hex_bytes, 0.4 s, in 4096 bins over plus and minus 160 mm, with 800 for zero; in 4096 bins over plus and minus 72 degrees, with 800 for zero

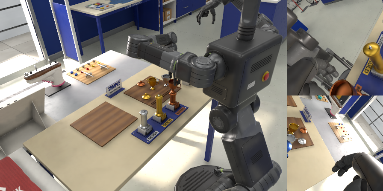R 381 551 1589, 0 100 1, -99 0 14, 69, tips 15 5 124, 23 89 126, 7 88 126, -10 40 66, -21 39 60. L 126 720 1166, -1 100 0, -31 0 95, 64, tips 15 -7 124, 24 -87 125, 6 -86 125, -10 -41 59, -22 -41 53. Base. Camera 926, -3 58 82, 100 6 0

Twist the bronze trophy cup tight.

8018058008008008004798008008008008008008008008008008008008008008008058037F78077FB2ED51A8008008007FD81480180080080080180F83E7FD806820800800800
